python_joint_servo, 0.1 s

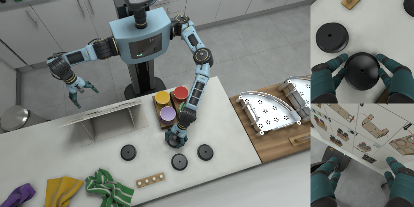R joints 135 113 -92 131 107 -115 91, 287 -404 230, 24 12 -96, 42 -91 -1, 103, tips 19 -60 131, 19 60 132, -19 60 131, -19 -60 131. L joints 96 5 -115 54 -63 46 -104, 635 -38 39, 26 -39 -88, -82 -57 0, 60, tips 19 38 131, 19 -38 131, -19 -43 131, -19 43 131. Torso joints 657. Base. Camera 823 -209 1087, -39 14 -91, 36 93 -2
right.servo_j([2.357, 1.964, -1.602, 2.291, 1.861, -2.005, 1.581])
right.gripper.move(0.103)
right.move_thumb(0.019, -0.060, 0.131)
right.move_index(0.019, 0.060, 0.132)
right.move_middle(-0.019, 0.060, 0.131)
right.move_ring(-0.019, -0.060, 0.131)
left.servo_j([1.669, 0.095, -2.009, 0.942, -1.104, 0.810, -1.819])
left.gripper.move(0.060)
left.move_thumb(0.019, 0.038, 0.131)
left.move_index(0.019, -0.038, 0.131)
left.move_middle(-0.019, -0.043, 0.131)
left.move_ring(-0.019, 0.043, 0.131)
torso.move(0.657)
base.move(0.000, 0.000, 0.000)

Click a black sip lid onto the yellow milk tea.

right.servo_j([2.357, 1.966, -1.602, 2.293, 1.860, -2.005, 1.580])
right.gripper.move(0.104)
right.move_index(0.019, 0.060, 0.131)
right.move_ring(-0.019, -0.059, 0.131)
left.servo_j([1.790, 0.157, -1.975, 1.049, -1.069, 0.885, -1.810])
left.move_middle(-0.019, -0.026, 0.130)
left.move_ring(-0.019, 0.026, 0.130)
